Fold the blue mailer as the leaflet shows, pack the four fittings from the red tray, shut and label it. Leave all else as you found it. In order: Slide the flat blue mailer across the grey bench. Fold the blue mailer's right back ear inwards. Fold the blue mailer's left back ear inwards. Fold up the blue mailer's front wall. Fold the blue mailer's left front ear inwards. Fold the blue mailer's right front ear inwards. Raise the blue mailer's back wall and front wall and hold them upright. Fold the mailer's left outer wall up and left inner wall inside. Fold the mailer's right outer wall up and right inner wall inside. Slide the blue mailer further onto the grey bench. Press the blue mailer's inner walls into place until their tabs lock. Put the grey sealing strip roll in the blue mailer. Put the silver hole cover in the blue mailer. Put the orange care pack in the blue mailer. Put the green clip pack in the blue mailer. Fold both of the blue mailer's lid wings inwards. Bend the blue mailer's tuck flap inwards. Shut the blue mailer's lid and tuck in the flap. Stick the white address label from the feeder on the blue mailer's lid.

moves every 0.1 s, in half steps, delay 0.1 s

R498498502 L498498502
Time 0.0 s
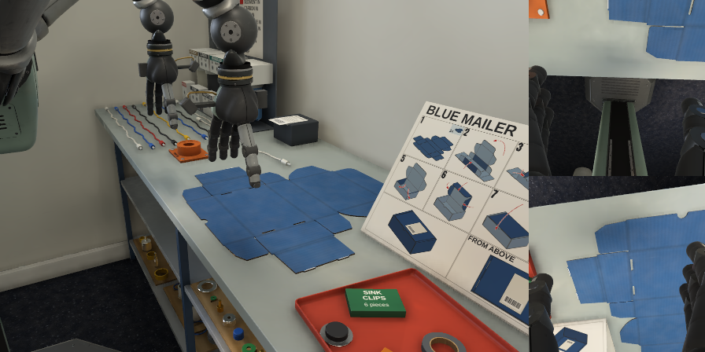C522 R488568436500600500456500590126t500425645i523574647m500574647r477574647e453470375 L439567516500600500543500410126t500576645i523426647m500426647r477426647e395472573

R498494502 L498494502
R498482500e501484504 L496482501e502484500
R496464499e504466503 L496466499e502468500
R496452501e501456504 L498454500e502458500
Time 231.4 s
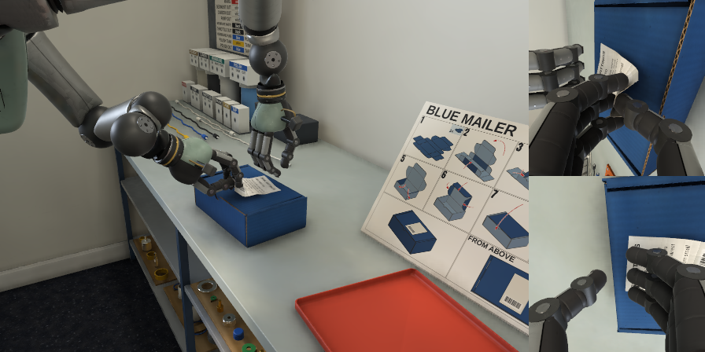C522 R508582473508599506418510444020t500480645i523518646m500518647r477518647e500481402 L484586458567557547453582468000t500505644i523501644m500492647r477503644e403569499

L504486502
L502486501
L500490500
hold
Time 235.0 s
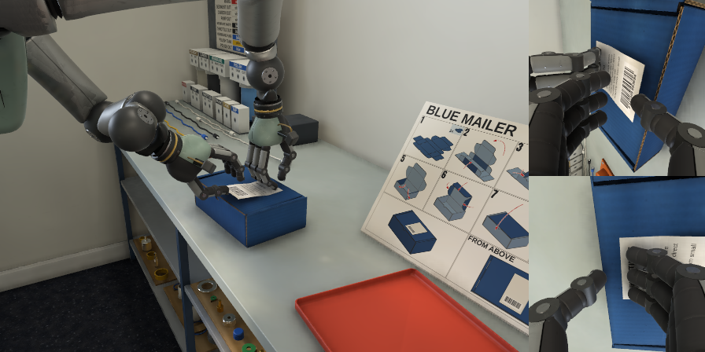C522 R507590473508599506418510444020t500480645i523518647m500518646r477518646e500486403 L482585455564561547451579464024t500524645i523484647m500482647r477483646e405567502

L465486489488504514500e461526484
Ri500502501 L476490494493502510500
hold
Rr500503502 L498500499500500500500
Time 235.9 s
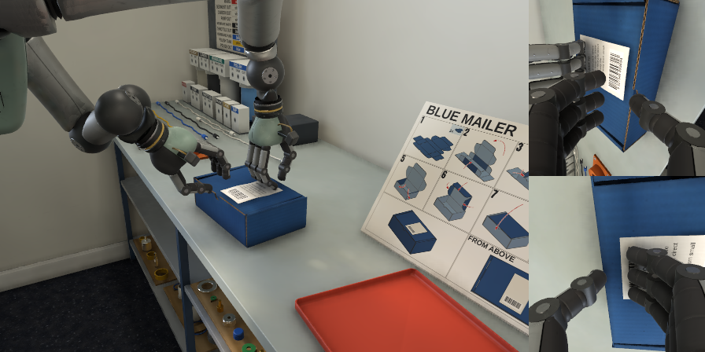C522 R507590473508599506418510444021t500480645i523518647m500519647r477518647e500486403 L475583453559570541443572460024t500522645i523480646m500480647r477480646e398572498

R504476497i500501500m500500501 L463464567497500505500t500505500m500495500
R512482495i500499499m500498499r500499499 L457460574496500507500
R513500493r500498499 L462464577496500507500t500503500i500498500m500498500
R507518495 L476468577496500507500t500505500i500495500m500495500r500496500
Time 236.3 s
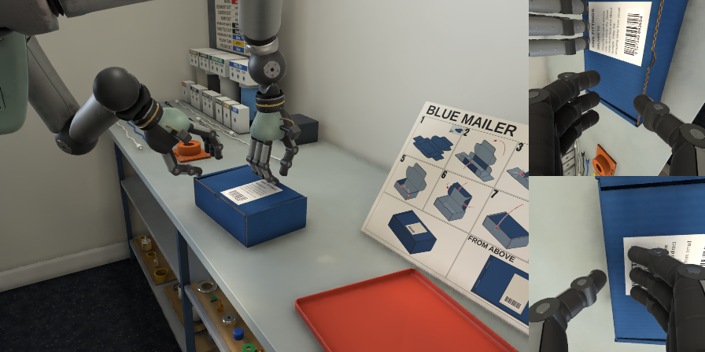C522 R508587473508599506418510444022t500480645i523519647m500520648r477520648e500483402 L468576466556573539440568458034t500526645i523475646m500475647r477475646e385575502

R502524496 L486472583496498507500t500505500i500495500m500495500r500495500
L493476587496498507500t500504500
R495494506 L498476587496500507500
R484480521 L500476588496500507500
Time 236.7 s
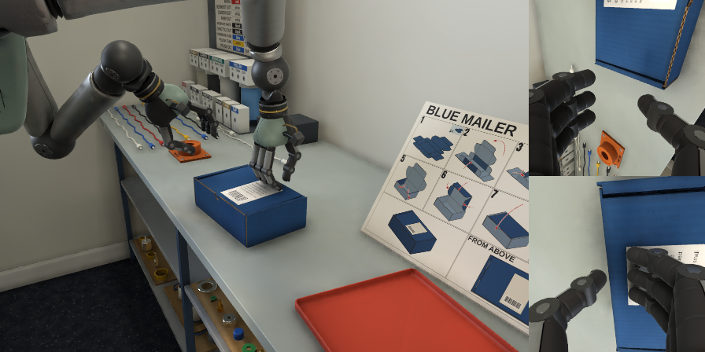C522 R510590472508599506418510444020t500480645i523518646m500518646r477518646e500485402 L465570485552578536436563455043t500531645i523470647m500470647r477470646e372577500

R482482522 L500476588496500507500
R490506511 L497476589496500507500
R497520501 L497482566497500505500
L500492527
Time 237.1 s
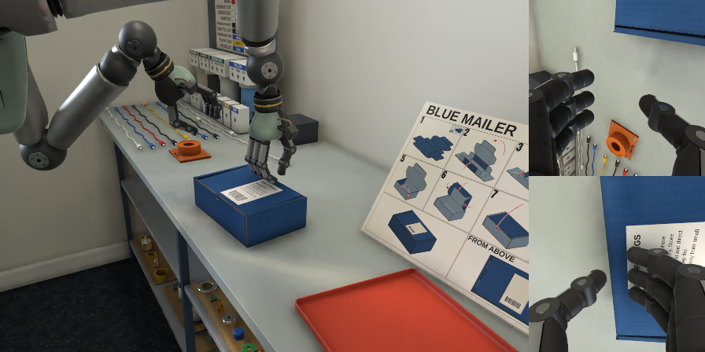C522 R507589476508599506418510444020t500480645i523518646m500518646r477518647e498485405 L464565505547582532433557453044t500532645i523470647m500470647r477469646e372581489

R492494480
R477480450 L499498497502498501500
R474482446
R488508471
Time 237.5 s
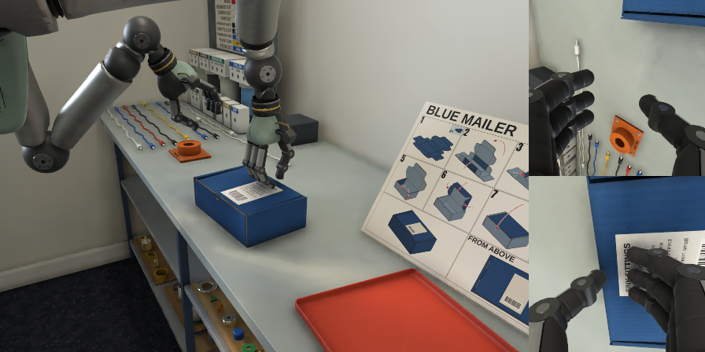C522 R505588471508599506418510444020t500480645i523518646m500518646r477518647e500484401 L464565509546583531432556452045t500532645i523470647m500470647r477469646e374581488

R496522491
hold
R485494503
R460478504
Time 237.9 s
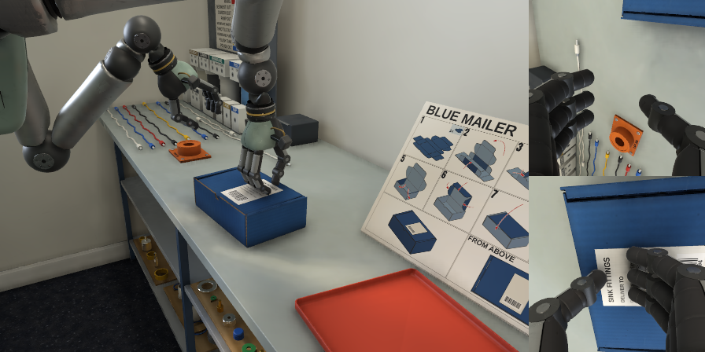C522 R503590468508599506418510444020t500480645i523518646m500518646r477518646e502485398 L464565509546583532432556452045t500532645i523470647m500470647r477469646e374581489

R453482503
R475508501
R494522499
R501512498
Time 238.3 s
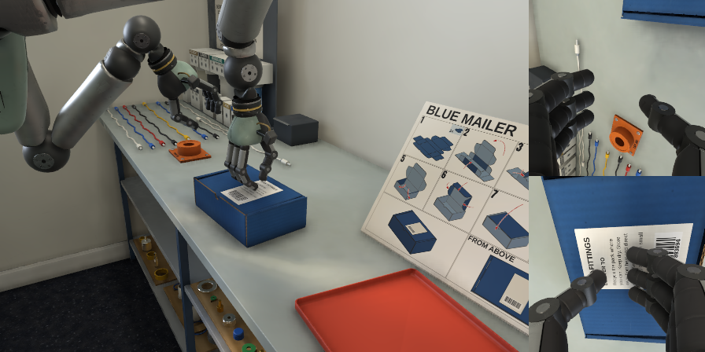C522 R496589468509599506418511444020t500480645i523518646m500518646r477518647e501484400 L464565509546583532432556452045t500532645i523470647m500470647r477469646e374581489

R497494485e503488490
R489478460
R486480457
R492508476
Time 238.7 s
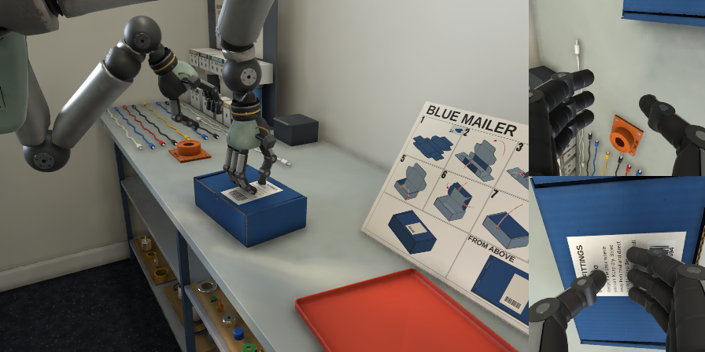C522 R495588465509599506418510444020t500480645i523518646m500518646r477518647e502482397 L464565509546583532432556452045t500532645i523470647m500470647r477469646e374581489

R497524492
R500516500
R485494503
R458476503
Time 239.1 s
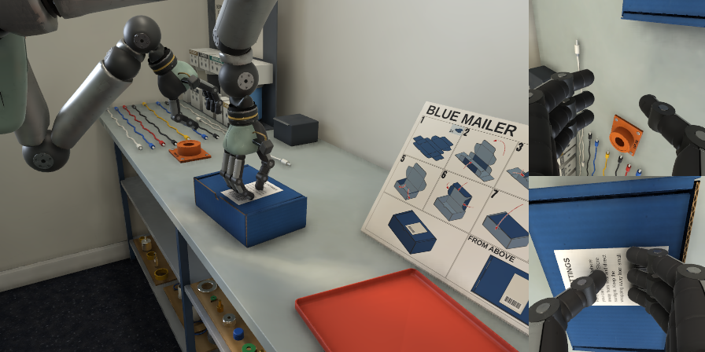C522 R494591462508599506418510444020t500480645i523518646m500518646r477518646e503484395 L464565509546583532432556452045t500532645i523470647m500470647r477469646e374581489

R453480503
R475510501
R492526498
hold
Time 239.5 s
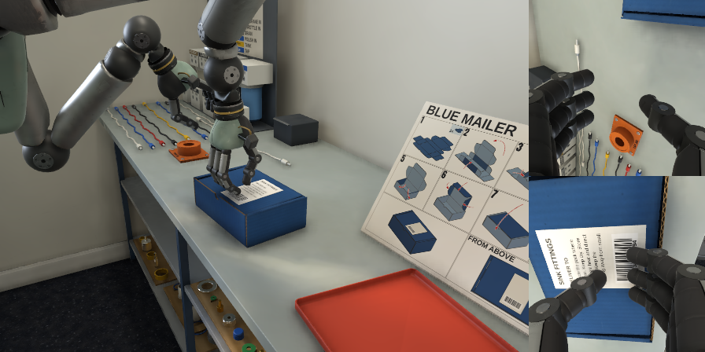C522 R487589463509599506418510444020t500480645i523518646m500518646r477518647e502483398 L464565509546583532432556452045t500532645i523470647m500470647r477469646e374581489

R507492490
R516476477
R516480474
R507508486
